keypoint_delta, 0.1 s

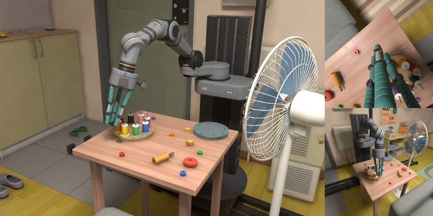R -193 445 1014, -28 94 -21, -89 -17 43, 24. Base. Camera 550, 0 36 93, 100 0 0

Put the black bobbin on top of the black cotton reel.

R513483541494500507504502507
